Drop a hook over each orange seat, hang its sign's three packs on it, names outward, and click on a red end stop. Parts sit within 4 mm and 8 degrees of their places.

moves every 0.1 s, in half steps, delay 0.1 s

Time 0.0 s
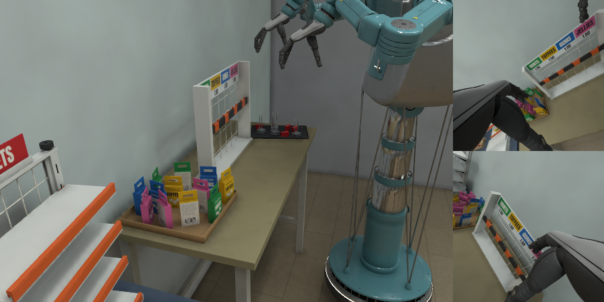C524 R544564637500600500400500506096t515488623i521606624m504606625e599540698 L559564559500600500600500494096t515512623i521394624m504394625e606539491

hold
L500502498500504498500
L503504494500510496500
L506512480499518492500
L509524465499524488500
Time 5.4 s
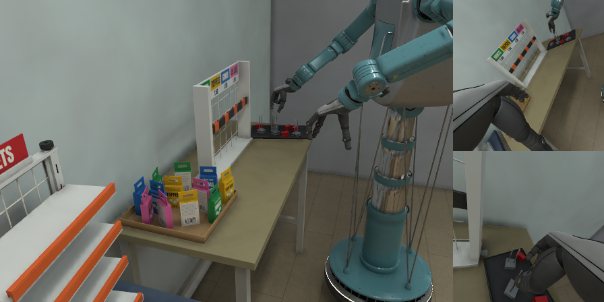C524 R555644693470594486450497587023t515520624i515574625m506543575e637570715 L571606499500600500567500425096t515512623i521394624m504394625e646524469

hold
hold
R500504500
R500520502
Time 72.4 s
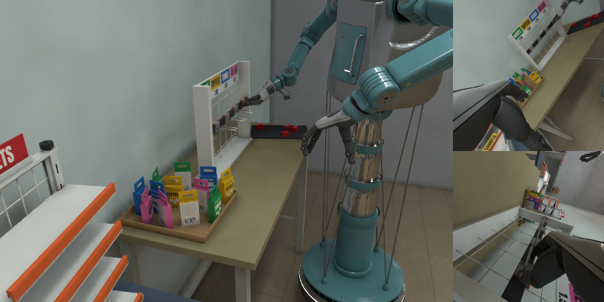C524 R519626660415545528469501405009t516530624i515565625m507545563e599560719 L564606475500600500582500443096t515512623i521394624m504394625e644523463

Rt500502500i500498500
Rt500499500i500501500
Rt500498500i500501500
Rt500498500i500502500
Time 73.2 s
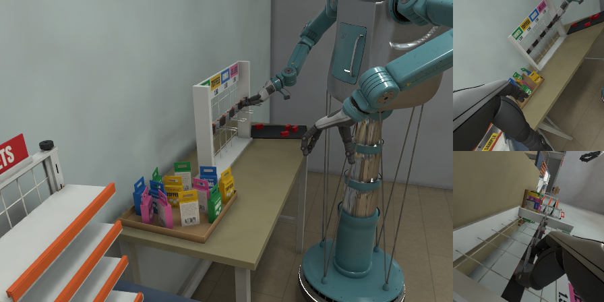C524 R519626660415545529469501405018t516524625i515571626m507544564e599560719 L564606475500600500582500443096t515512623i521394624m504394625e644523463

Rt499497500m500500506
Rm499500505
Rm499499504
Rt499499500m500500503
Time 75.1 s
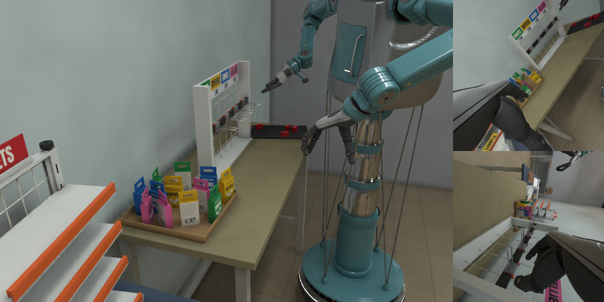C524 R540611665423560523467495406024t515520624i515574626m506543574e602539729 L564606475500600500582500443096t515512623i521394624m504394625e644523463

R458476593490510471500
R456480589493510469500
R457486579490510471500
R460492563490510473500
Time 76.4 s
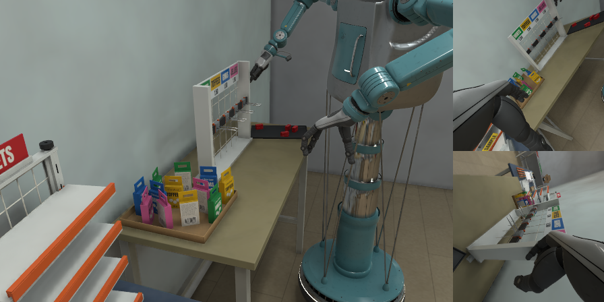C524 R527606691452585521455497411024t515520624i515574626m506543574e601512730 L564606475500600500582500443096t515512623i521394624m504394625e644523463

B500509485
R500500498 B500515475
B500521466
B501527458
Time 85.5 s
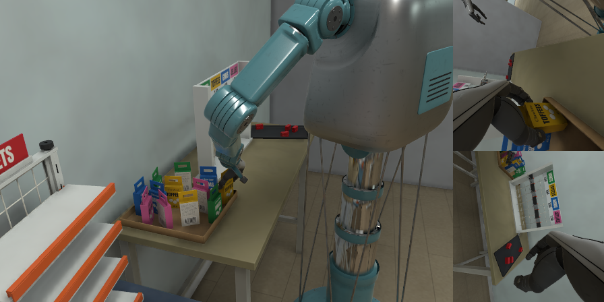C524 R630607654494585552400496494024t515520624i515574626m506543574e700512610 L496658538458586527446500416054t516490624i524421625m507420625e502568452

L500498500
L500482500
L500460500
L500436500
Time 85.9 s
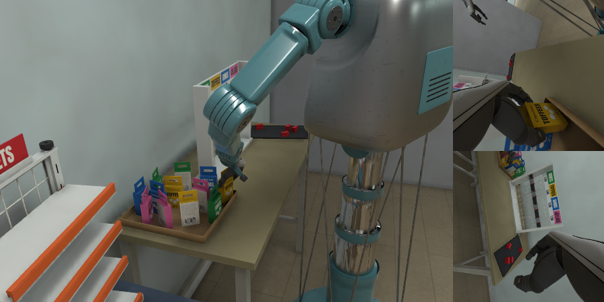C524 R630607654494585552400497494024t515520624i515574626m506543574e700512610 L496655538458586527446500416054t516490624i524421626m507421625e502567451

L500418500
L500404502500500498500
L505402506498496498500
L526422526498492498500
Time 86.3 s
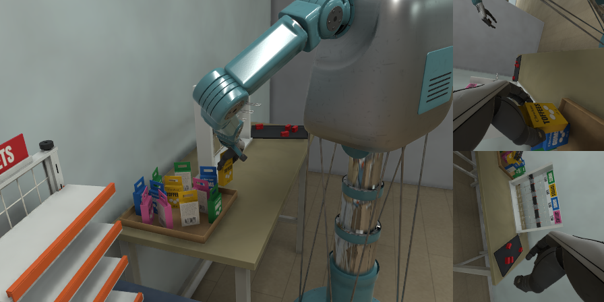C524 R630607654494585552400497494024t515520624i515574626m506543574e700512610 L496637538458587527447500416054t516490624i524421626m507421625e497557446

L546450550496488498500
L554488571496488500500
L551518587496492502500
L548530595496494502500
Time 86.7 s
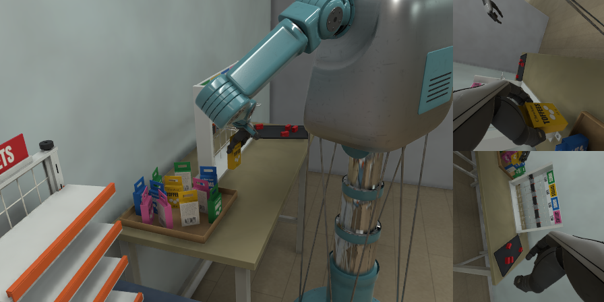C524 R630607654494585552400497494024t515520624i515574626m506543574e700512610 L505630549457588521453498412054t516490624i524421626m507421625e498561450

L546526598496496502500
L543518600498498504500
L543510600498498504500
L543500600498494502500
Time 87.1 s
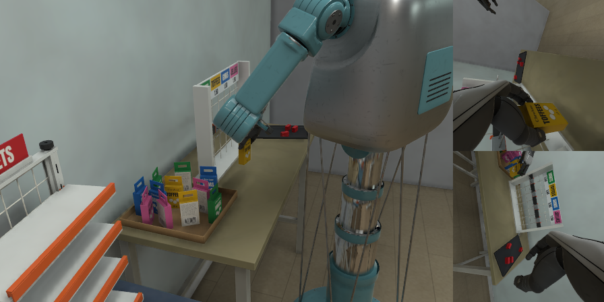C524 R630607654494585552400497494024t515520624i515574626m506543574e700512610 L515635570454587517456495410054t516490624i524421626m507421625e505578469

L544494598500492502500
L536492597504490500500
L522492592508488499500
L494494568510488497500
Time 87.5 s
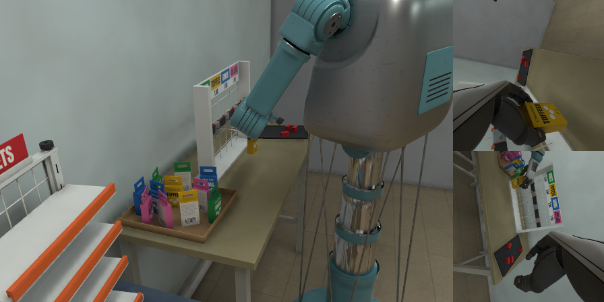C524 R630607654494585552400497494024t515520624i515574626m506543574e700512610 L523634591453587515462495408054t516490624i524421626m507421625e515585491

L472498540508490499500
L475500516506494499500
hold
hold
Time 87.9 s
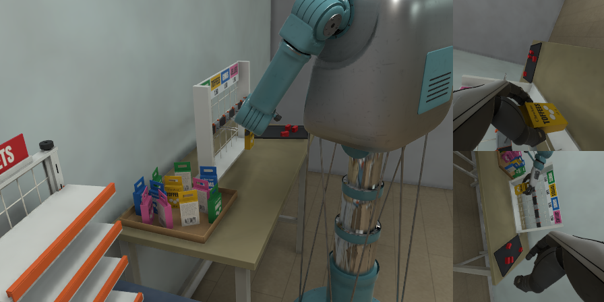C524 R630607654494585552400497494024t515520624i515574626m506543574e700512610 L519634599453587516468500405054t516490624i524421626m507421625e518586498

hold
L485500507
L471500512502502498500
L467500513
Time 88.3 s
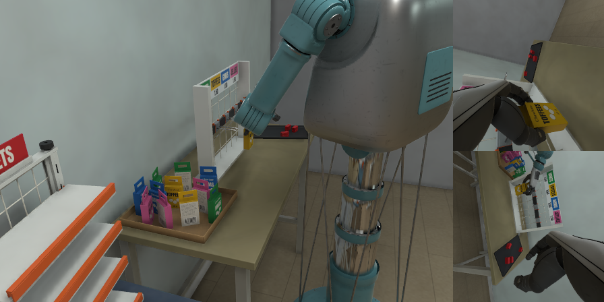C524 R630607654494585552400496494024t515520624i515574626m506543574e700512610 L517633600453587517467501405054t516490624i524421626m507421625e518585498

L469500511
L461498515
L448498516
L444498519
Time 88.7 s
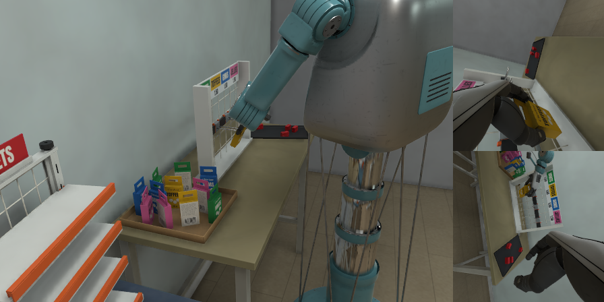C524 R630607654494585552400496494024t515520624i515574626m506543574e700512610 L510633602454587518467502406054t516490624i524421626m507421625e514583501

L446500517
L461500515
L473502510
hold
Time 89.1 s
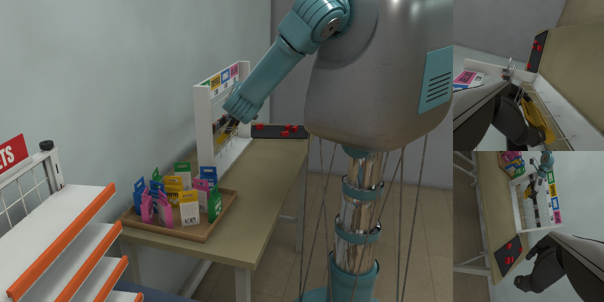C524 R630607654494585552400497494024t515520624i515574626m506543574e700512610 L499634606454587518467502406054t516490624i524421626m507421625e510579504

hold
hold
hold
hold
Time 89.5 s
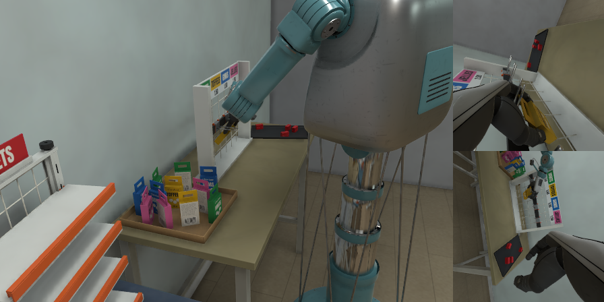C524 R630607654494585552400497494024t515520624i515574626m506543574e700512610 L499634606454587518467502406054t516490624i524421626m507421625e510578505

hold
hold
L510500497
L521500494
L525498492
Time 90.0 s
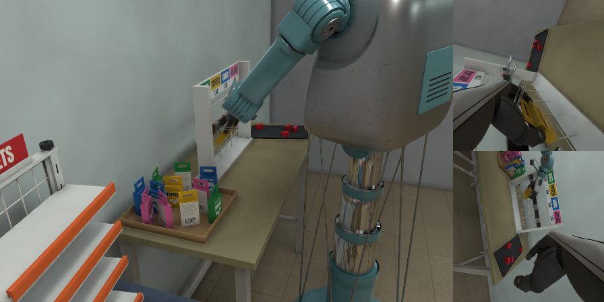C524 R630607654494585552400497494024t515520624i515574626m506543574e700512610 L499634606454587518467502406054t516490624i524421626m507421625e510578505

L525498492
L525498492
L525498492
L525498492
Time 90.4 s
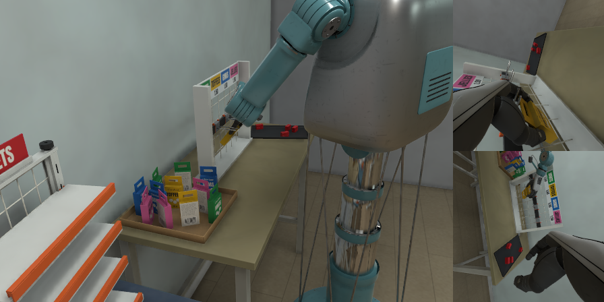C524 R630607654494585552400497494024t515520624i515574626m506543574e700512610 L505634604454587518467502406054t516490624i524421626m507421625e512581503

L525500492
L525500492e505504494
L523500492
L523500490
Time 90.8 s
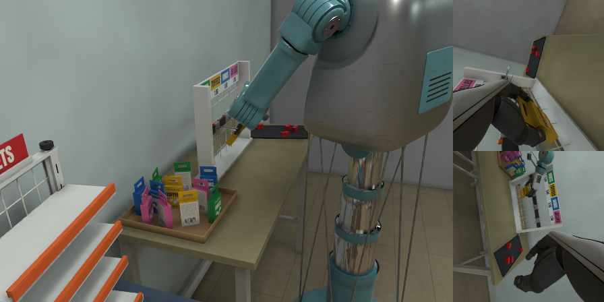C524 R630607654494585552400496494024t515520624i515574626m506543574e700512610 L510633603454587518467502406054t516490624i524421626m507421625e514582501

L525500492
L525500492
L523500492
L527500490
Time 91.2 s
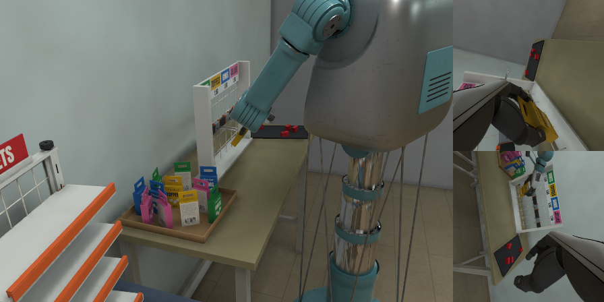C524 R630607654494585552400496494024t515520624i515574626m506543574e700512610 L515634601454587518467502406054t516490624i524421626m507421625e516584499

L529500490
L519500494
L506500499
Lt501495500m500503500
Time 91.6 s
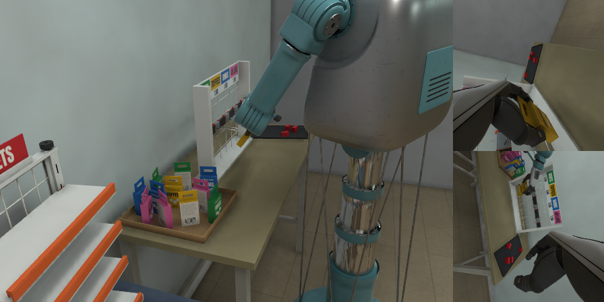C524 R630607654494585552400496494024t515520624i515574626m506543574e700512610 L520634599454587518467502406054t516490624i524421626m507421625e518585498

hold
hold
hold
L498500500499500494500
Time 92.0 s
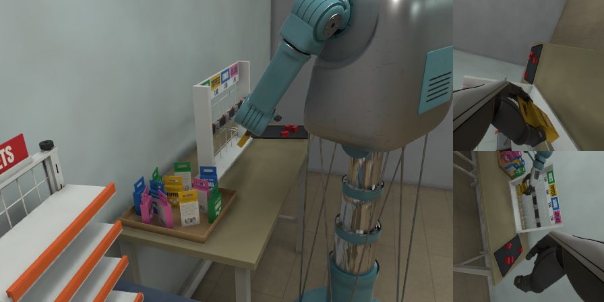C524 R630607654494585552400497494024t515520624i515574626m506543574e700512610 L520634599454587518467502406054t516490624i524421626m507421625e518585498

L498500500495500488500
L494498501494500479500
L492498501492500473500
L492498503491500469500
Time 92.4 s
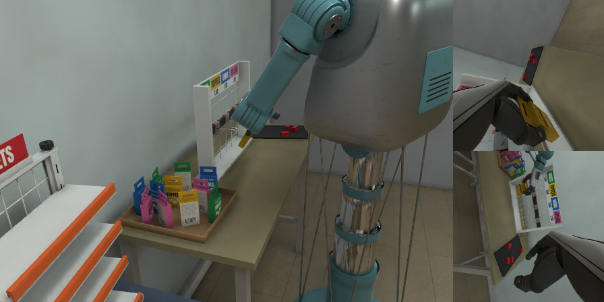C524 R630607654494585552400497494024t515520624i515574626m506543574e700512610 L520634599462591515467502406054t516490624i524421626m507421625e516584499

L494498503491500467500
L492498503491500467500
L490498503491500467500
L492500501491498467500
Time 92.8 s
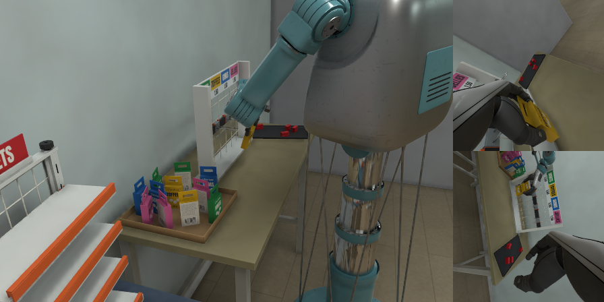C524 R630607654494585552400497494024t515520624i515574626m506543574e700512610 L519634599484598509467503406054t516490624i524421626m507421625e511580502

L494500501491498469500
L494498503494500475500
L496498502496500482500
hold
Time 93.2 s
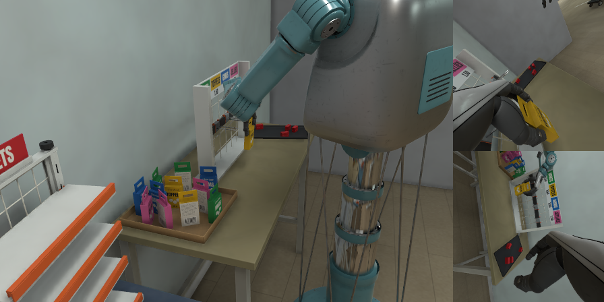C524 R630607654494585552400497494024t515520624i515574626m506543574e700512610 L518634600505600503469504405054t516490624i524421626m507421625e509577505

L500500500
hold
hold
L485498507500500498500
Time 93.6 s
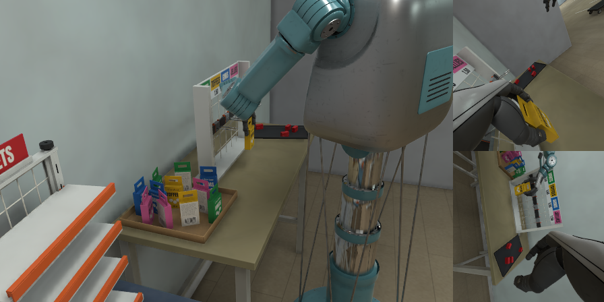C524 R630607654494585552400497494024t515520624i515574626m506543574e700512610 L518633600509600502469505405054t516490624i524421626m507421625e509577506

L471496512498500496500
L467496511
L467498511t499494500
L459500512
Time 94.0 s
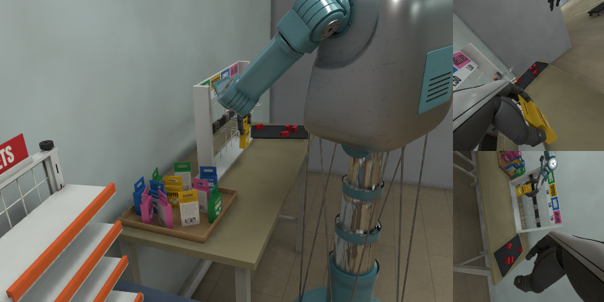C524 R630607654494585552400497494024t515520624i515574626m506543574e700512610 L513633602511599501469504405054t516490624i524421626m507421625e508575509

L448500518
L444500519
L500502500
hold
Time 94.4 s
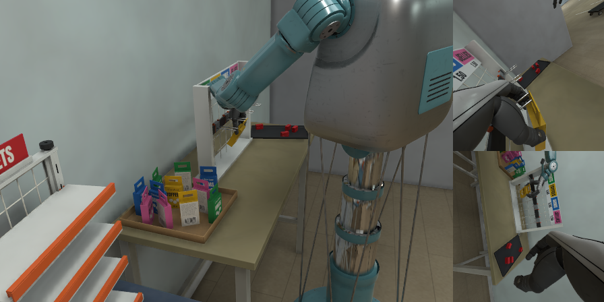C524 R630607654494585552400496494024t515520624i515574626m506543574e700512610 L509633603511599501469504405054t515490625i524421626m507421625e508573512

L500500500
hold
hold
L514498495
L529500488
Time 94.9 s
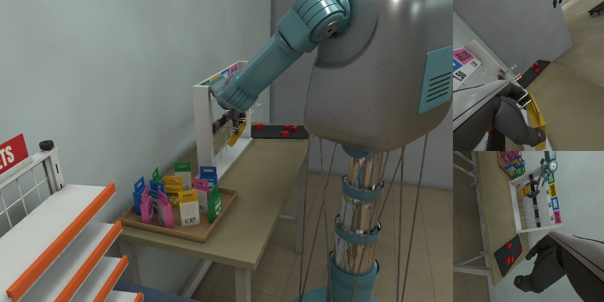C524 R630607654494585552400497494024t515520624i515574626m506543574e700512610 L509633603511599501469504405054t515490625i524421626m507421625e508573512

L546500482
L556500481
L560500479
L558500479
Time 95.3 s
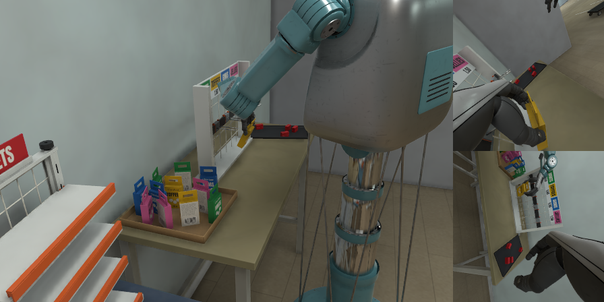C524 R630607654494585552400496494024t515520624i515574626m506543574e700512610 L519633600511599501469504405054t515490625i524421626m507421626e509576507

L550500480
L537500485
L519500492
hold
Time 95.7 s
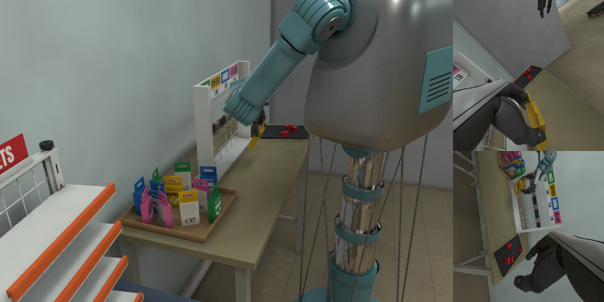C524 R630607654494585552400496494024t515520624i515574626m506543574e700512610 L528633596511599501469505405054t515490625i524421626m507421626e511579502

L500500500
hold
L502500500500502498500
L508500497499500494500
L517502489495498488500
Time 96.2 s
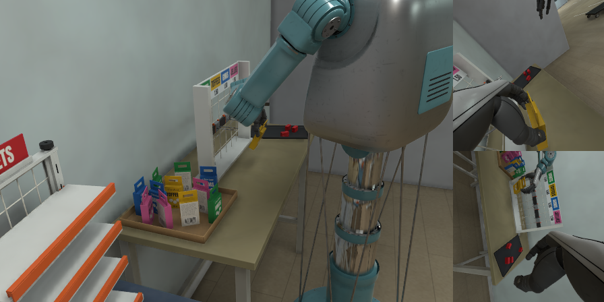C524 R630607654494585552400496494024t515520624i515574626m506543574e700512610 L529633596512599501469505405054t515490625i524421626m507421626e511580502

L528512474494500481500
L534520457492502475500t501495500
L531530444493502469500
L523538442493502467500
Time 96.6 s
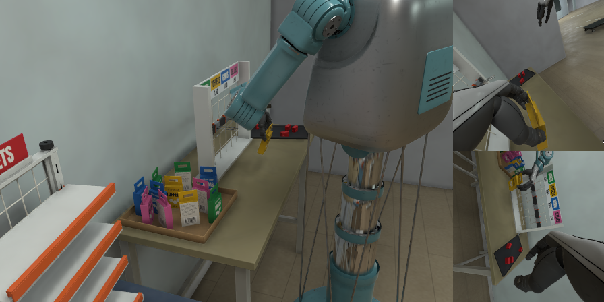C524 R630607654494585552400497494024t515520624i515574626m506543574e700512610 L535636589527596496469505405054t516490625i524421626m507421626e512581499

L514550449493502467500
L511556461493500469500
L508554479494500477500
L503546490495500486500
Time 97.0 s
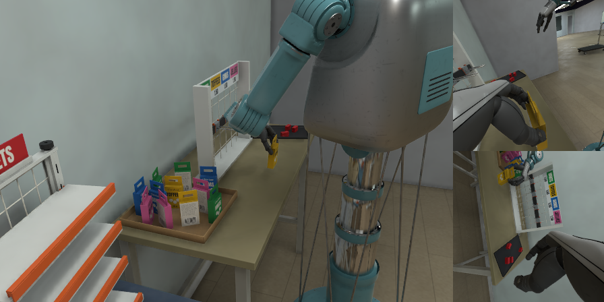C524 R630607654494585552400496494024t515520624i515574626m506543574e700512610 L539646579548587491470507405054t516490625i524421626m507421626e515585494

L500526498
hold
hold
hold
hold
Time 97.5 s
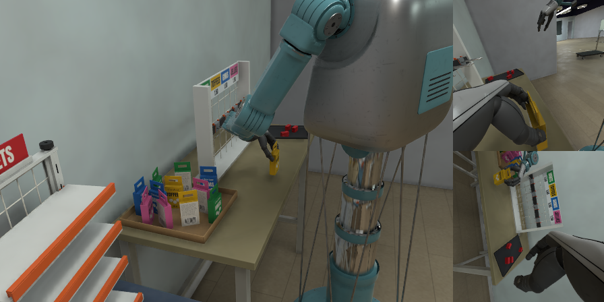C524 R630607654494585552400497494024t515520624i515574626m506543574e700512610 L540651578552585490470507405054t516490625i524421626m507421626e517586496

hold
L498500500
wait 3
L500512500500500498500
L500526500
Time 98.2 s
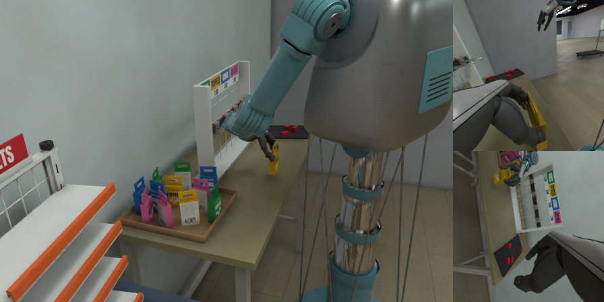C524 R630607654494585552400496494024t515520624i515574626m506543574e700512610 L539651578551585490470507405054t516490625i524421626m507421626e517585496

L500530500498500498500
L502526502498500498500
L500520500
L500514500
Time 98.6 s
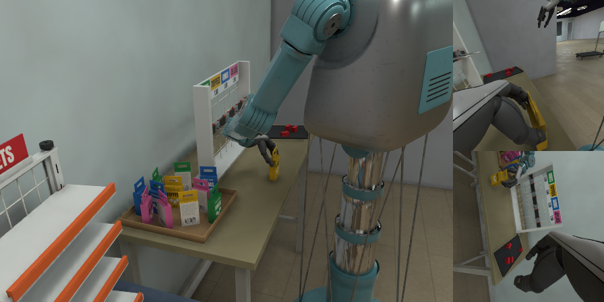C524 R630607654494585552400496494024t515520624i515574626m506543574e700512610 L540657578553584489470507405054t516490625i524421626m507421626e520586500

hold
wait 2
Lt500497500i500501500m500501500
Lt500501500i500501500m500501500
Li500499500m500499500
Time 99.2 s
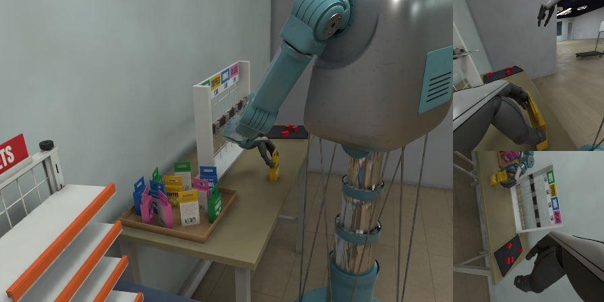C524 R630607654494585552400497494024t515520624i515574626m506543574e700512610 L540658578553584489470507405054t516490625i524421626m507421626e521586502

Lt500502500i500498500m500498500
Lt500502500i500497500m500497500
Lt500503500i500497500m500497500
Lt500507500i500491500m500491500
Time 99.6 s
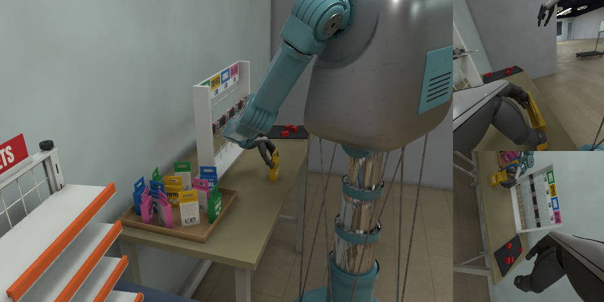C524 R630607654494585552400497494024t515520624i515574626m506543574e700512610 L540658578553584489470507405058t516492625i524419626m507419626e521586502

L500502500t500504500
hold
hold
hold
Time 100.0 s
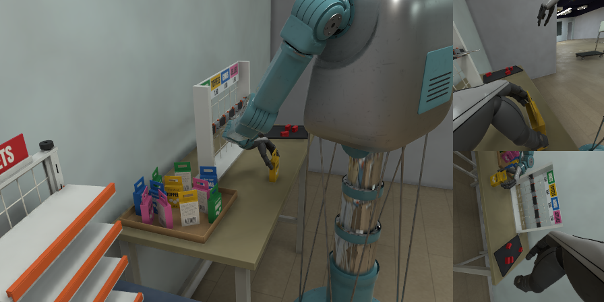C524 R630607654494585552400496494024t515520624i515574626m506543574e700512610 L540658578553584489470506405072t516497625i524411626m507410626e521586502

hold
L500478500
L500456500
L500434500
L500420500
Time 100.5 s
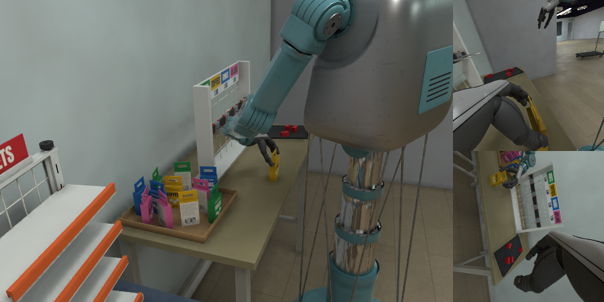C524 R630607654494585552400496494024t515520624i515574626m506543574e700512610 L539654578553584489470507405072t516497625i524410626m507410626e519586499

L500414498502500502500
L502418498501500508500e463482469
L504436496502500520500
L506456497505502531500
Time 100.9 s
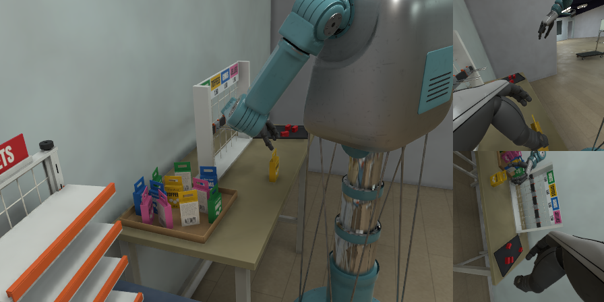C524 R630607654494585552400496493024t515520624i515574626m506543574e700512610 L540637578550586490470506405072t516497625i524410626m507410626e512583491

L508478497507502535500
L510492497509500535500
L510502497511500535500
L510504499511502537500
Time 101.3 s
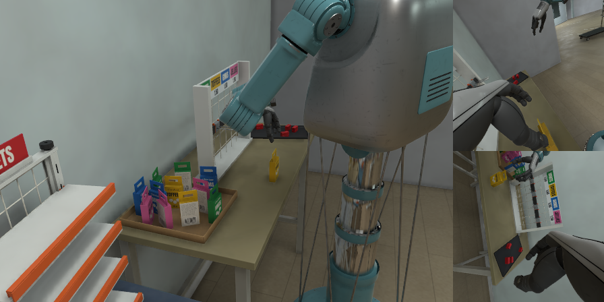C524 R630607654494585552400496494024t515520624i515574626m506543574e700512610 L540631577528596494469503405072t516497625i524410626m507410626e509581487

L508502501509502537500
L508498501509502535500
L506502499511502535500
L504510496511502535500
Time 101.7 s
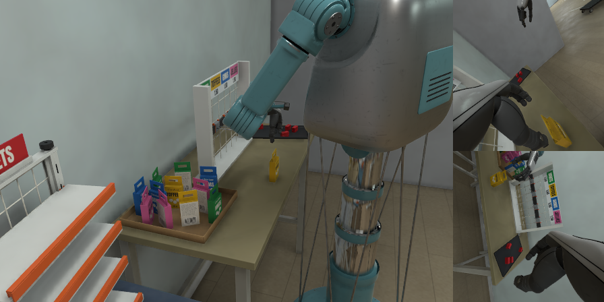C524 R630607654494585552400496494024t515520624i515574626m506543574e700512610 L541632578502600501467502406072t516497625i524410626m507410626e511583486

L504520496511502535500
L504530496511502533500
L504536496510500529500
L504534498506500521500
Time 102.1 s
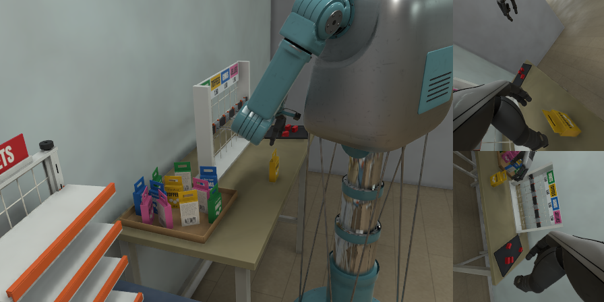C524 R630607654494585552400497494024t515520624i515574626m506543574e700512610 L541635577477597509465501406072t516497625i524410626m507410626e517587483

L502522498
hold
L498502500500500502500
hold
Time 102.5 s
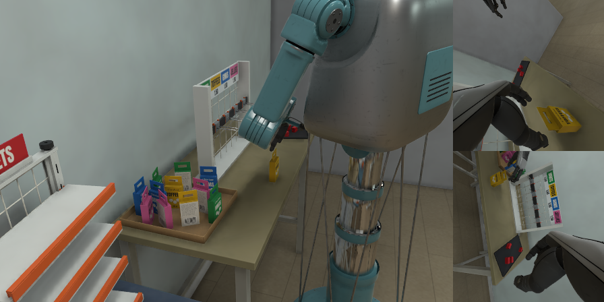C524 R630607654494585552400497494024t515520624i515574626m506543574e700512610 L541640577469594512465501406072t516497625i524410626m507410626e520589482

hold
L500514500
L500530502
L500548500
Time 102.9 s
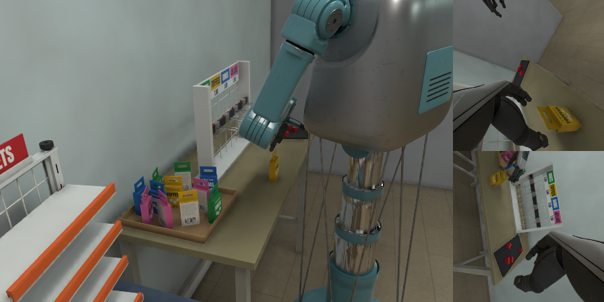C524 R630607654494585552400497494024t515520624i515574626m506543574e700512610 L541641577468594512465500406072t516497625i524410626m507410626e521589482

L500558500
L500558500
L500550500t500498500i500502500m499503500
L500538500t500496500i500504500m499505500
